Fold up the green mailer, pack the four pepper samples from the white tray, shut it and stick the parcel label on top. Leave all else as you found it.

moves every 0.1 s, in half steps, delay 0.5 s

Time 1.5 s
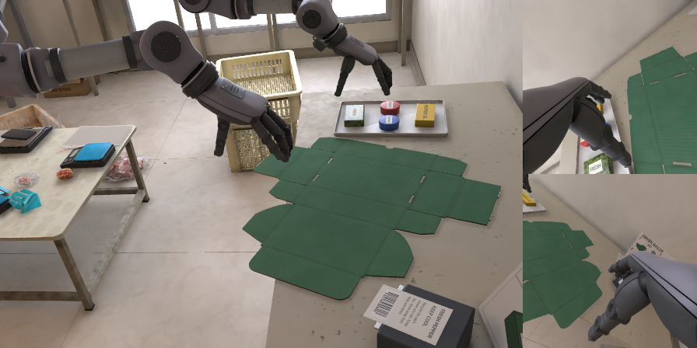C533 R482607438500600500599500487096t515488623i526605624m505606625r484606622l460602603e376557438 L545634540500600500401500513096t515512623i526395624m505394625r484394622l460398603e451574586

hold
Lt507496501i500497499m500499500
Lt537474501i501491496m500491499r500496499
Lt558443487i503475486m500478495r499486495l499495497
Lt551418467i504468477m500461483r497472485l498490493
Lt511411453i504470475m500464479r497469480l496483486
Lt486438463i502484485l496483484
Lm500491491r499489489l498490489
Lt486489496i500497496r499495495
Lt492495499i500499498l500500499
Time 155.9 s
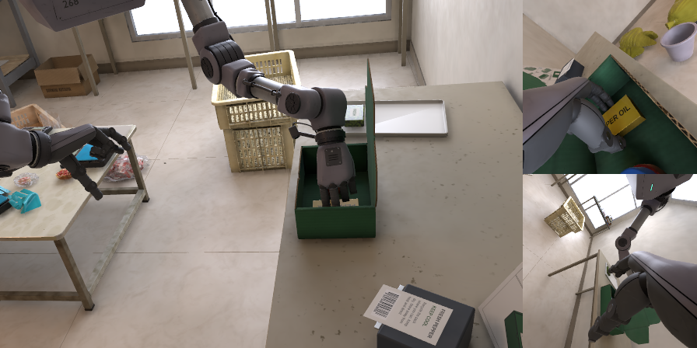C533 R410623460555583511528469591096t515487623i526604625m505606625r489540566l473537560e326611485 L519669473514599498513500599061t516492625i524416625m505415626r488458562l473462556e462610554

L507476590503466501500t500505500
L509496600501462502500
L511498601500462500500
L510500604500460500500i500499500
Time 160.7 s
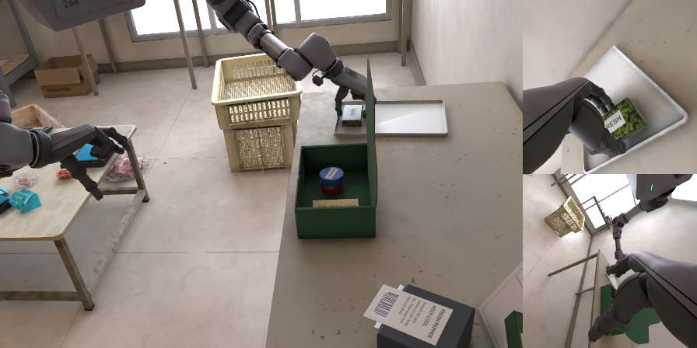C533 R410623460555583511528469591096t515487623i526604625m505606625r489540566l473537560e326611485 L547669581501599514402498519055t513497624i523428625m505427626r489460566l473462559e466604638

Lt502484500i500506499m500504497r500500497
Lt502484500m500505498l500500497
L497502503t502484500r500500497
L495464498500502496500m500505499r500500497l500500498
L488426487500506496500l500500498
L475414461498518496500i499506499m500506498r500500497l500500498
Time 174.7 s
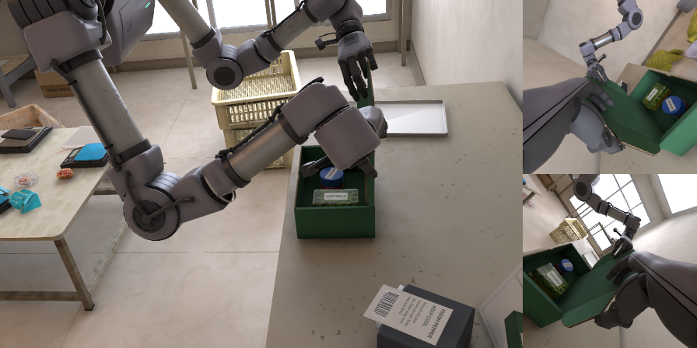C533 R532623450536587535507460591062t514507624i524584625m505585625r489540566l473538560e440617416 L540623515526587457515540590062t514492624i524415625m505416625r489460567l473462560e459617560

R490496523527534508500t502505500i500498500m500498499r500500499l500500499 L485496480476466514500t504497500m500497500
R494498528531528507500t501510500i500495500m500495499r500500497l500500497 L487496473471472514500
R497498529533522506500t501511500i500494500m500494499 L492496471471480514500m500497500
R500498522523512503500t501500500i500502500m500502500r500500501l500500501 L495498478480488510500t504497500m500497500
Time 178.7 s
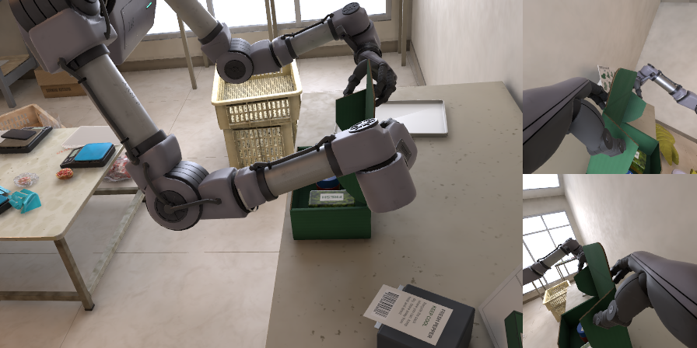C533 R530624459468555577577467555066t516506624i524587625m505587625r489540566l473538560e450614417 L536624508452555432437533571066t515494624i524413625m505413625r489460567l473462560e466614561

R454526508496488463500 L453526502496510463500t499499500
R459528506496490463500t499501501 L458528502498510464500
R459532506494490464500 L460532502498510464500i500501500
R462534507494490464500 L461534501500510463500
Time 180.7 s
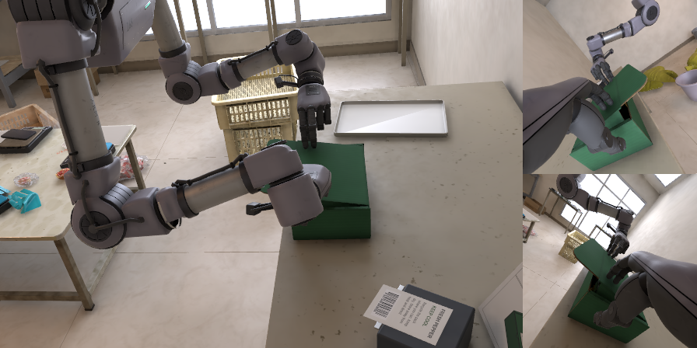C533 R502654456507591540516459590065t515507624i524588625m505587625r489540566l473538559e418621421 L509654517499591459503541591065t515493624i524413625m505413625r489460567l473462560e434623561

L448440500494504496500t500498500i500503500m500502500
L438438491482508488500t500495500i500505500m500505500
L448454478471512482500i499505500
L456468471466514480500t500495500i500505500m500505500
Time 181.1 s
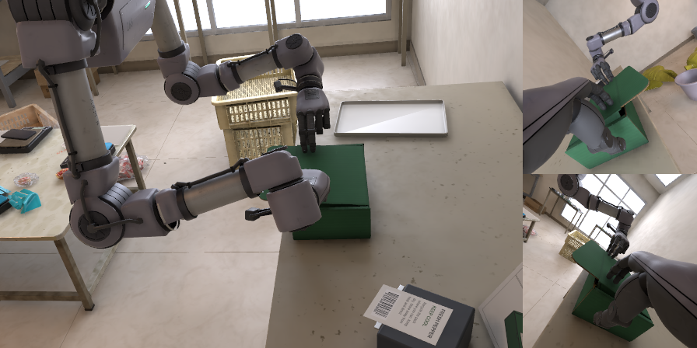C533 R502654456507591540516459590065t515507625i524588625m505587625r489540566l473538559e418621421 L509654517499591459503541591064t515493624i524414625m505413625r489460567l473462560e434623561

Rm500500501 L462476470463514478500t500496500i500504500m500505500
L464480470463514478500t500499500i500501500m500501500
Ri500499501 L466482469463512478500t500491499i500505499m500504499r500500498l500500499
L466486460463514478500t500499500i500501500m500501500r500500499
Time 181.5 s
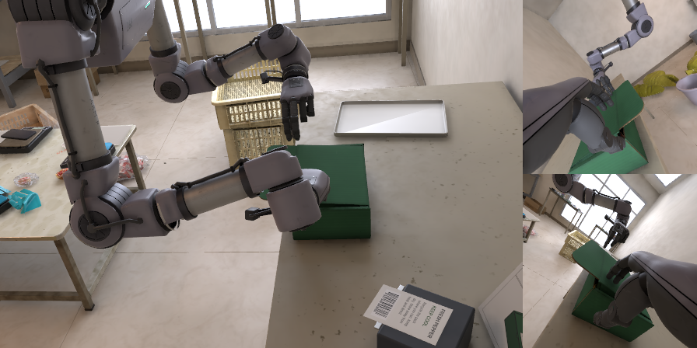C533 R502654456507591540516459590065t515507625i524587625m505587625r489540566l473538559e418621421 L498643515503586449512550586056t515489624i524418625m505417625r489460567l473462560e424623567

Ri500499500 L466494449466514480500t500497500i500502500
L474510431477510486500t500502501i500498501m500500501r500500501
L481530421487504495500t500501500
L488548444495502498500i500499500l500500501
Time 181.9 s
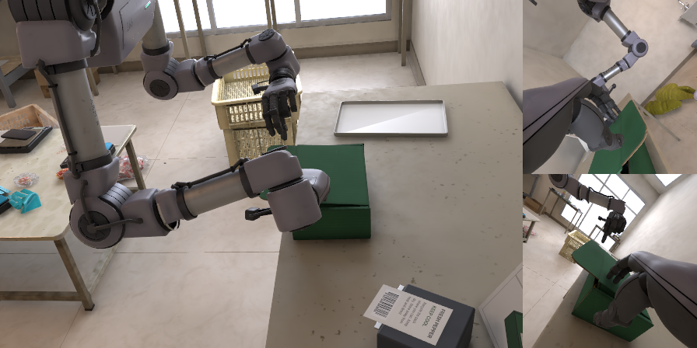C533 R502654456507591540516459590065t515507625i524587626m505587626r489540566l473538559e418621421 L490638506510567426530569566045t515483624i523423625m505422625r489460566l473462559e417622570

R504496500 L492554480
R528470504 L495542504
R555446503501498502500t500501500i500498500m500498499 L498526505
R581452508503492503500t500504500i500495500m500495499 L500516500
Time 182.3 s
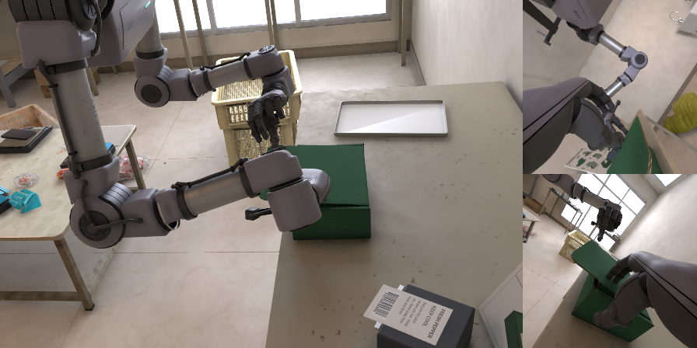C533 R502654456507591540516459590065t515507625i524587625m505587626r489540566l473538559e418621421 L485639494511554417540574554046t515484625i523422626m505422625r489460566l473462559e414623555

R596476519508490503500 L500512500t501502501
R602492527509488505500t500501500i500499500m500499500 L498514501t501503501
R602500527509486505500t500508500i500496500m500496500r500500499l500500499 L498514501t501505501
R602502527508486503500t500501500i500499500m500499500r500500501l500500501 L499516498
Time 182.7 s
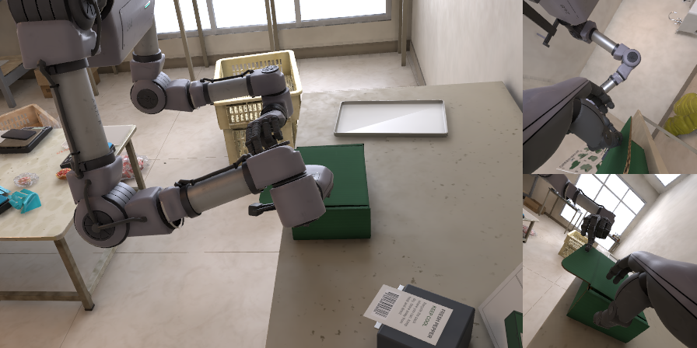C533 R507649456507591540516459590065t515507625i524586625m505587626r489540566l473538559e424621421 L484648491511554416540575553045t515483624i523422625m505422625r489460566l473462560e414623552

R599508531508488503500t500503500i500498500m500498500r500500501l500500501 L499516498t501507500
R579524545505492502500t500498500i500501500m500501500r500500501l500500501 L499516498t502508500
R552544559503494503500 L502516499t502509501
R526564567i500501500 L502518499t502510501
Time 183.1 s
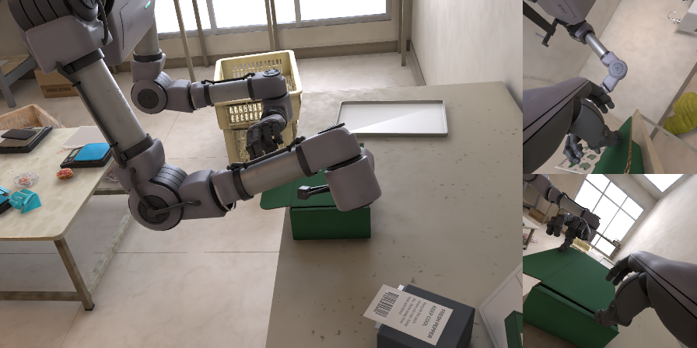C533 R527646461500589546510454588057t515511625i524582625m505583625r489540566l473538559e449617428 L484650492511554416541574553043t514480624i523422625m505422625r489460566l473462560e414623552

R507572564 L502516499t501511501
R487566542 L504516498t500512501
R477550518 L499518498t500513501
R482528503 L493528499t500514500
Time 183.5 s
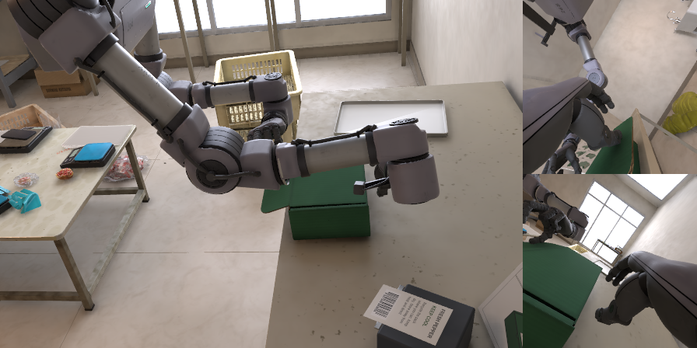C533 R544652472494586551504450586054t515512625i524581625m505582625r489540566l473538560e471606436 L484653492511554417541574553042t515480624i523422625m505422625r489460566l473462560e415623552

R494510500 L486538502
L492542501t501513500
L504538500
L521520498t500510500
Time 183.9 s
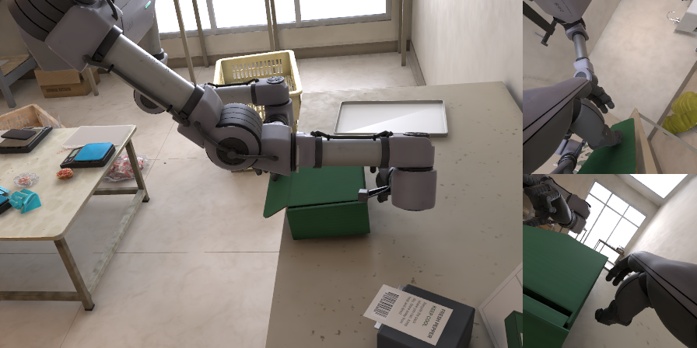C533 R542664479494586550504450586055t515512625i524581625m505582625r489540566l473538560e475603441 L484656491511554416541574553044t515481624i523422625m505422625r489460566l473462560e416623552

Ri500501500 L533494497t498504500
L537476496t496500500
L537466496t495497500
Ri500503500 L534458494t494495500
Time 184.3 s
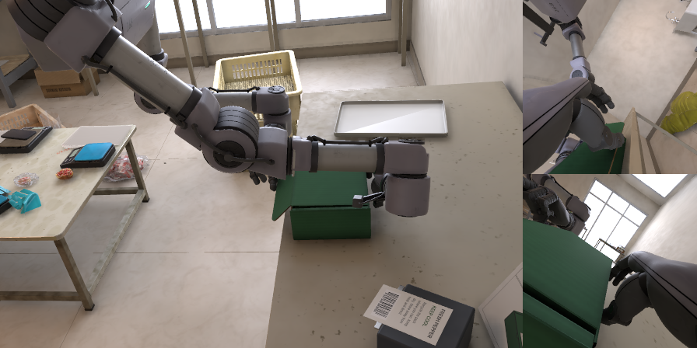C533 R542664479494586550505450587055t515512625i524581625m505582625r489540566l473538560e474603442 L483663491511554416540575553054t518492625i523422625m505422625r489460566l473462560e417623552

L529454497t495494500
Ri500504500 L520454496t495494499
L512454497t496494499
Ri500505500 L491450499t496494499l500500499
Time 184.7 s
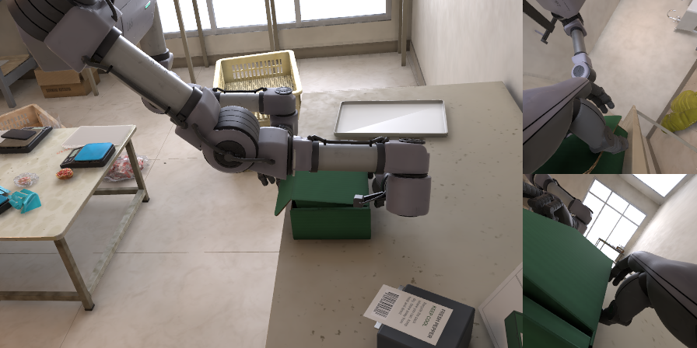C533 R542664479494586550505450587054t515512625i523580625m505582625r489540566l473538560e474603441 L489659491511554417540575554055t517492625i523422625m505422625r489460566l473462560e422624551

L468446502499500503500t498496500
L464454502500496506500
L470464501503492512500
L479472502503488514500t500499500
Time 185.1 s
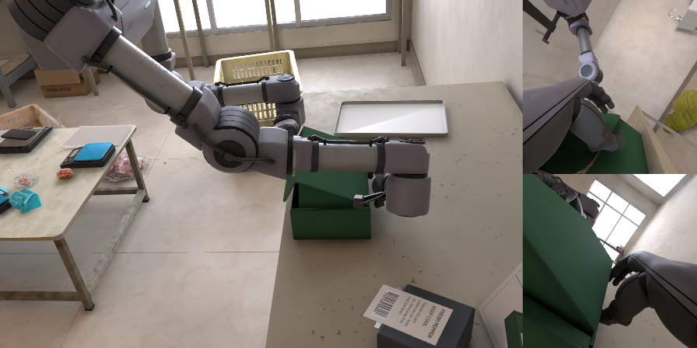C533 R542664479494586550505450587054t515512625i524581625m505582625r489540566l473538560e474603441 L492650491511554417540574554048t514486624i523422625m505422625r489460566l473462560e422624551

L481476501503486514500t501500500
Ri500501500 L486476502504486516500t502501500
L492476501502488516500t502502500
R500500500i500499500 L498476501502488514500
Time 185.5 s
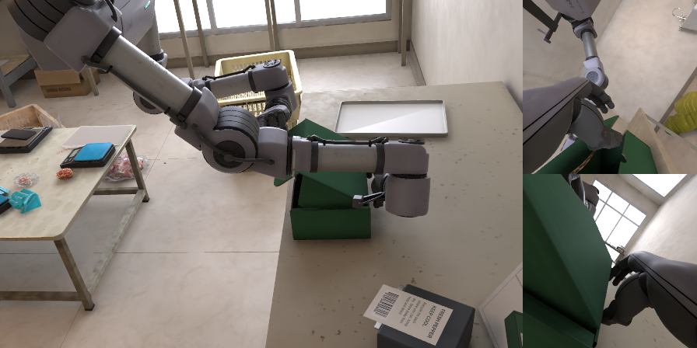C533 R542664479494586550505450587056t515512625i524583625m505582625r489540566l473538560e474603441 L486642491512556418535575556045t513482624i523422625m505422625r489460566l473462559e414623551

L498478501503488514500
Ri500498500 L498486501502492510500
hold
Ri500498500
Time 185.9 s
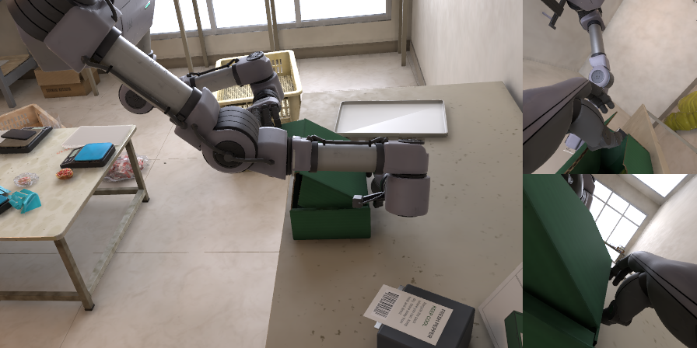C533 R542664479494586550505450587056t515512625i524584625m505582625r489540566l473538560e474603442 L483637492513560421520577561046t514483624i523422625m505422625r489460566l473462559e406621550

hold
hold
hold
L489476500500492506500
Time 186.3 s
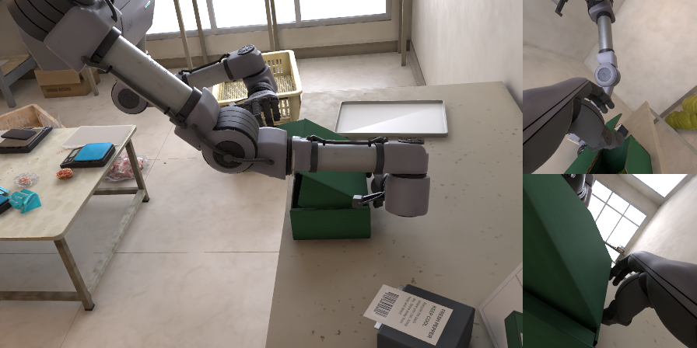C533 R542664479494586550505450587056t515512625i524583625m505582625r489540566l473538560e474604442 L483634492513561422512577563047t515484624i523422625m505422625r489460566l473462559e403620549

L485454500503486514500
L506456498503482518500
L542470496502482521500
L564490498500482522500
L562510498500482522500
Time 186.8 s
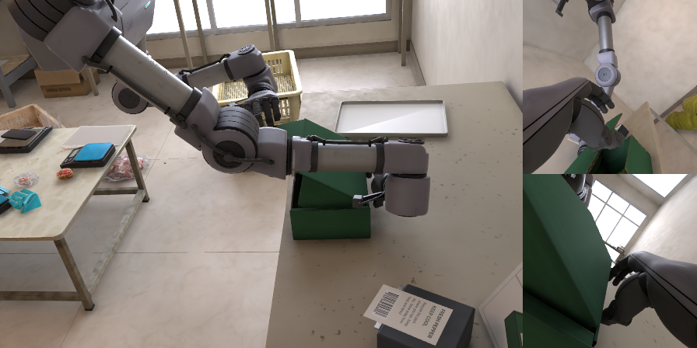C533 R542664479494586550505450587055t515512625i524582625m505582625r489540566l473538560e474604442 L482631492514562423508577563047t515484624i523422625m505422625r489460566l473462559e402620549

L543522500499480524500
L527526502499480524500
L514528503501484517500
L512530502501490508500
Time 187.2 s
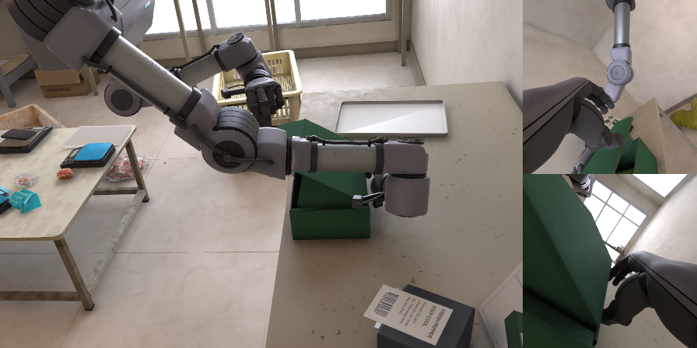C533 R542664479494586550505450587055t515512625i524582625m505582625r489540566l473538560e474604442 L491627492514565426489576564047t515484624i523422625m505422625r489460566l473462559e403620543

L514530498
L516530498t499502500
L513518499500500500500
hold
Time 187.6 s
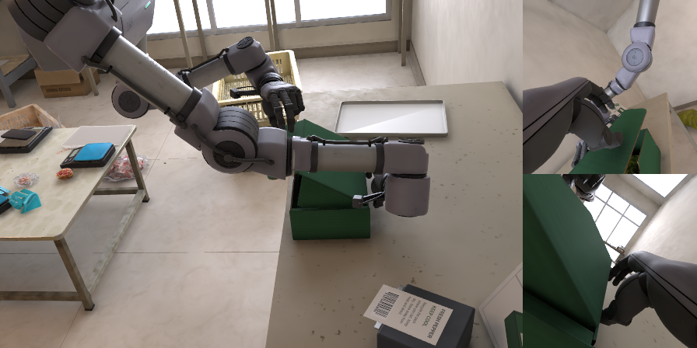C533 R542664479494586550505450587055t515512625i524582625m505582625r489540566l473538560e474604442 L496632492513567427470573562046t516483624i523422625m505422625r489460566l473462559e405620541

hold
Lt498502501
L498502501
L486506502t497502500
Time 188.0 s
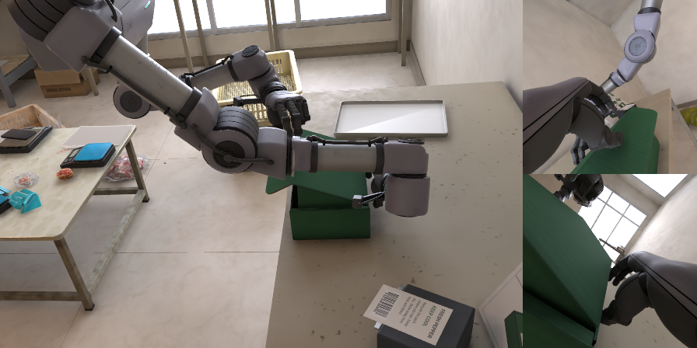C533 R542664479494586550505450587055t515512625i524582625m505582625r489540566l473538560e474604442 L498637492514568428469572562046t516483624i523422625m505422625r489460566l473462559e407621542

L473514502
L460532503t498503500
L460548503
L481550501
L506546500t500502500
L523534497
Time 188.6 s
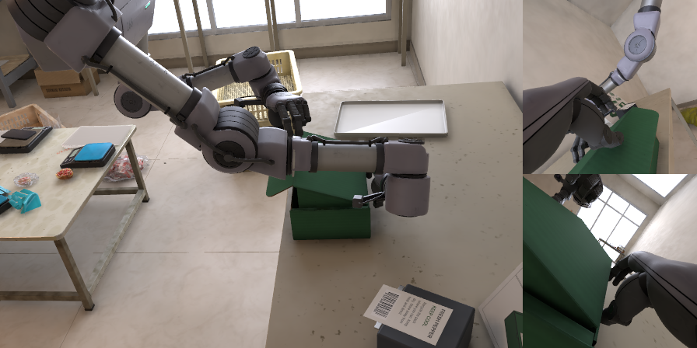C533 R542664479494586550505450587055t515512625i524582625m505582625r489540566l473538560e474604442 L497637492514568428469572562046t514484625i523422625m505422625r489460566l473462559e404620542

L529524497t500501500
L529510497
L529498497t499499500
Ri500501500 L523486497t498497499
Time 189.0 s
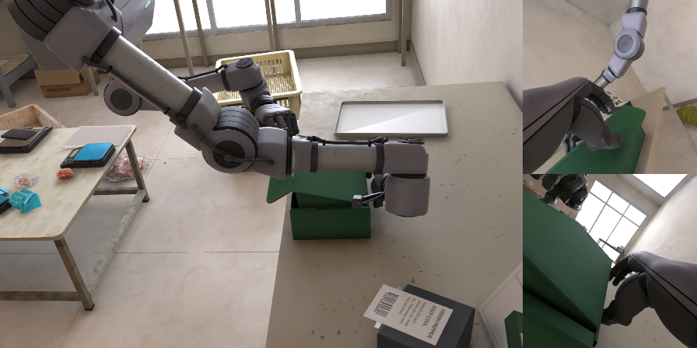C533 R542664479494586550505450587055t515512625i524582625m505582625r489540566l473538560e474604442 L491647492514568428469572562048t514485625i523422625m505422625r489460566l473462559e401620545

L519474499
L514468498t496496499
L514466498t496496500
L516462498t495496500
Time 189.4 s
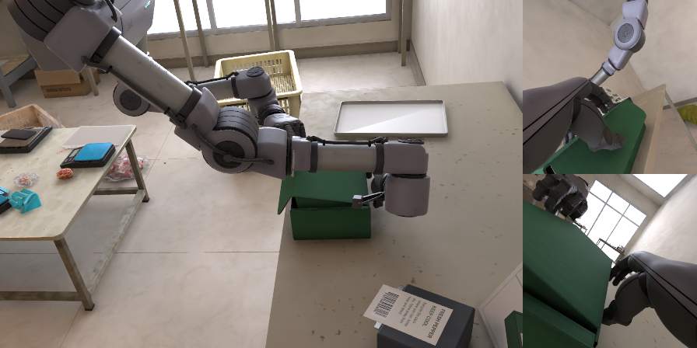C533 R542664479494586550505450587055t515512625i524581625m505582625r489540566l473538560e474604442 L496651492513568428469572562050t516488625i523422625m505422625r489460566l473462559e407621546

L521462498t495495500
L524464496
Ri500502500 L524470496t494497499
L516482498t496498499
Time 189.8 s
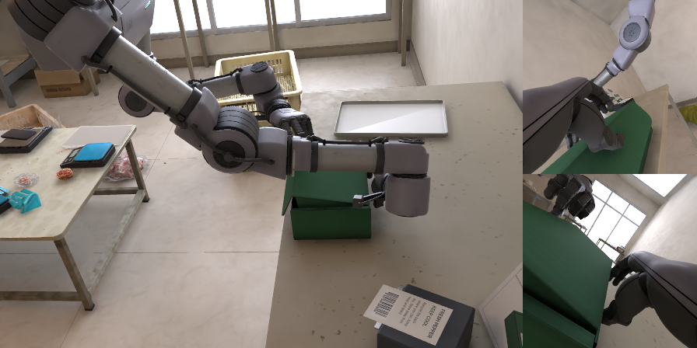C533 R542664479494586550505450587055t515512625i524581625m505582625r489540566l473538560e474603441 L499646492513568428469572562049t517487624i523422625m505422625r489460566l473462559e409621544

Lt494498499
hold
Ri500503500 Lt492497500
L502498499t491497500
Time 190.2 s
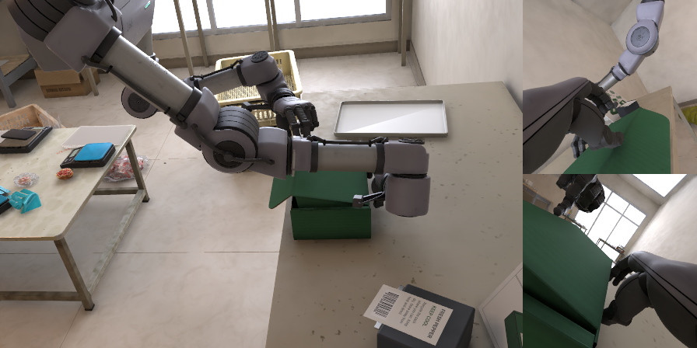C533 R542664479494586550505450587055t515512625i524581625m505582625r489540566l473538560e474603441 L503638491513568428468572562047t517484625i523422625m505422625r489460566l473462559e412622542

L485494500499502498500
L466492501497504499500t490497499
Ri500503500 L459498506490512502500t493499499
L463506511484520509500t501501500
L471508514481526512500t505502501
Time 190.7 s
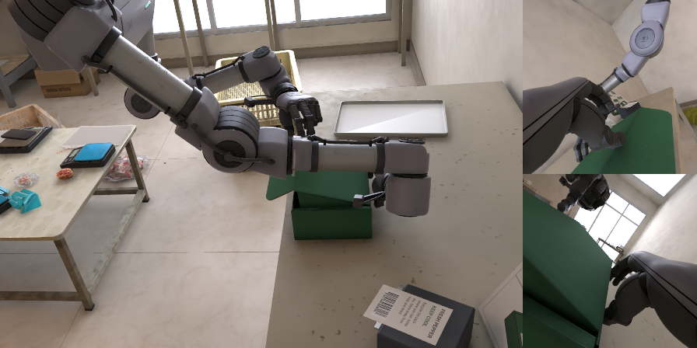C533 R542664479494586550505450587055t515512625i524581625m505582625r489540566l473538560e474603441 L504637491513568428468572562047t518484624i523422625m505422625r489460566l473462559e412622542

L471508508481526512500t506502501
Ri500499500 L461516494482520509500
Ri500498500 L455524480486516508500t502501500
L457524474492510506500
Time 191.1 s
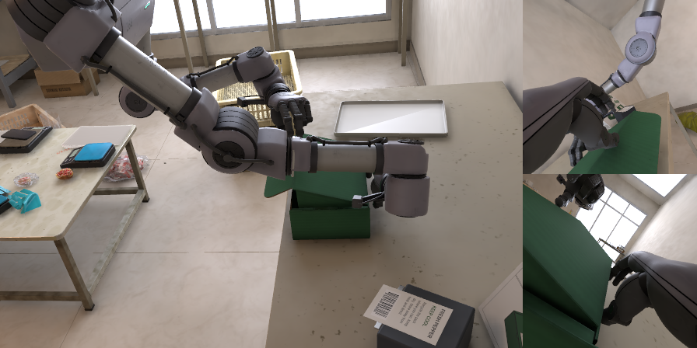C533 R541664479494586550505450587056t515512625i524583625m505582625r489540566l473538560e474604442 L497637492506564423471575560044t509482624i523422625m505422625r489460566l473462559e409622548

L470518474
Ri500499500 L485512485
L495504493
hold
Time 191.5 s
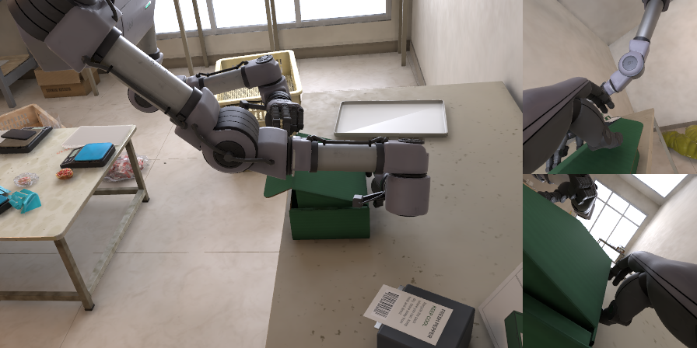C533 R542664479494586550505450587056t515512625i524583625m505582625r489540566l473538560e474604442 L488640491490554417474580555046t515484625i523422625m505422625r489460566l473462559e411622552

hold
hold
hold
L501500502
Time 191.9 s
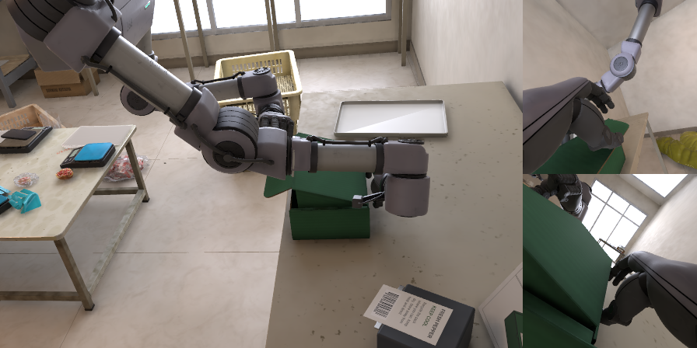C533 R542664479494586550505450587055t515512625i524582625m505582625r489540566l473538560e474604442 L484642488488553416474580554047t515484625i523422625m505422625r489460566l473462559e409622548

hold
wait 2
Lt500501500i500499501
L498500501t500507501i501492502m500495501r500501505l500501501
Lt500516501i502482501m500486501r500499524l501503515
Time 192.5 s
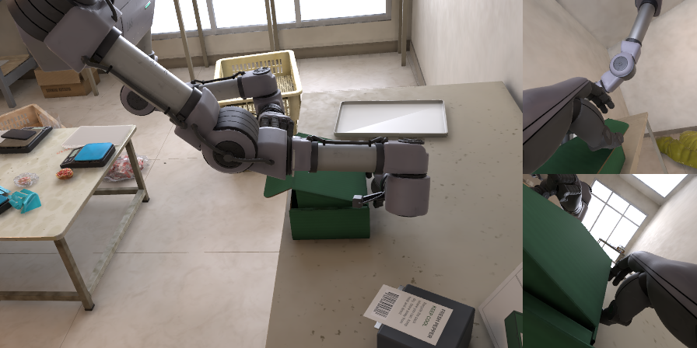C533 R542664479494586550505450587055t515512625i524582625m505582625r489540566l473538560e474604442 L484642488488553416474580554047t515484625i523422625m505422625r489460566l473462559e409622548

Lt500523499i502480499m500478500r499473550l499490539
Lt500521497i502482497m500478499r496446550l492457547
Li501489498m500485499r495437529l487437528
Ll490450507
Lt500502500r498481498l494473494
Lr499493498
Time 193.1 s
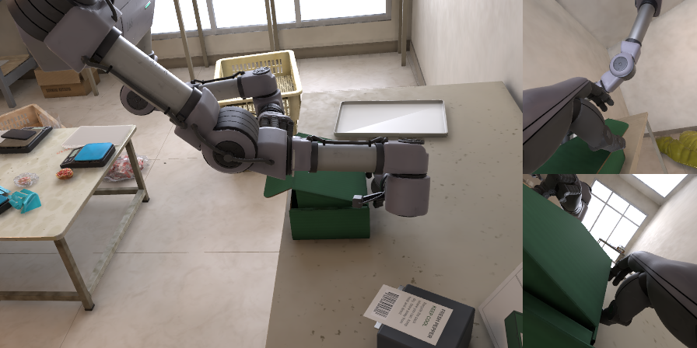C533 R542664479494586550505450587055t515512625i524582625m505582625r489540566l473538560e474604442 L484642488488553416474580554084t515503625i525403626m505405626r489450606l473461588e408622548

Lr500497499l499496498
hold
L506500500
L516502498
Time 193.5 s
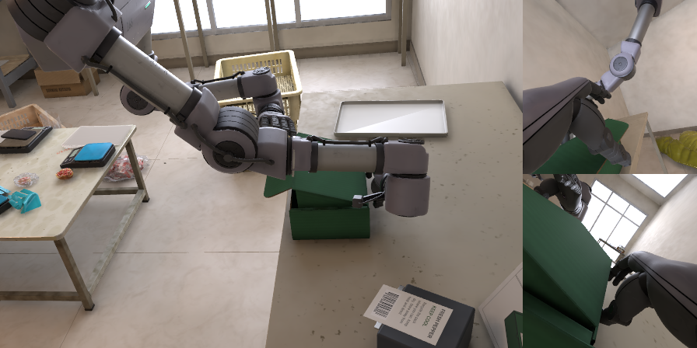C533 R542664479494586550505450587055t515512625i524582625m505582625r489540566l473538560e474604442 L484642488488553416474580554096t515512623i526395624m505394626r484396622l461402605e408622548

L529502497
L540500497500498500500
L546498496
L550494495
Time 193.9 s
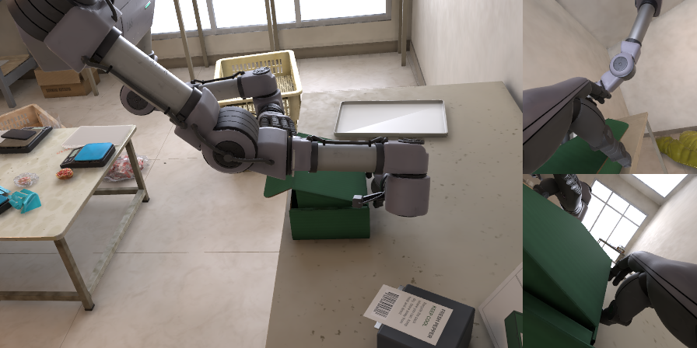C533 R542664479494586550505450587055t515512625i524582625m505582625r489540566l473538560e474604442 L485642488488553416474580554096t515512623i526395624m505394626r484394621l460398603e409622548

L552492494
L550490495t497499500
Ri500502500 L548490495
R491504504500498500500 L538494493t495495502
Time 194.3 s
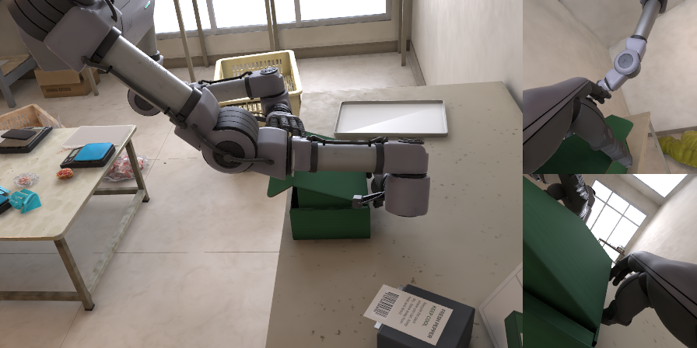C533 R542664479494586550505450587055t515512625i524582625m505582625r489540566l473538560e474604442 L491642487488553416474580554096t517513623i526395624m505394626r484394621l460398603e415623548

Ri501506500 L527498493t495492503
Ri501508500 L516500491t494490503
Ri501510500 L507504491t494488504
Ri501511500
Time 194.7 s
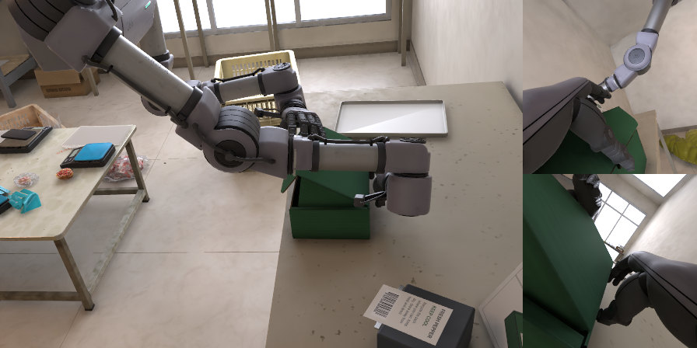C533 R543664479495586550506450587053t515512625i523577625m505582625r489540566l473538560e474603441 L502640487491555417473579555096t518519621i526395624m505394626r484394621l460398603e423624548

Ri501511500 Lt495488504
Ri501512500 Lt496489503
Ri501513500 Lt497489503
Ri501513500
